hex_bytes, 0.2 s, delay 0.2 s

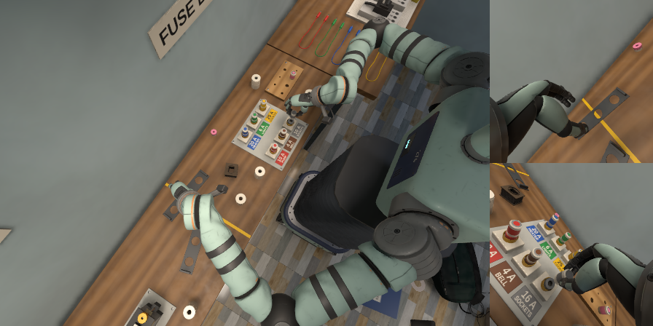R 191 753 424, 0 100 0, -93 0 36, 14, tips 13 26 104, 18 53 106, 3 53 105. L -160 711 121, 0 100 1, 80 0 -59, 45, tips 12 -11 104, 18 -69 105, 3 -68 105. Base. Camera 860, 2 95 30, 100 -2 0

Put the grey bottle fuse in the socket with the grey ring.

8017FC83E800800800FFD8008008008008008008008008008008008008008008006DE800800800800800800800800800800800800
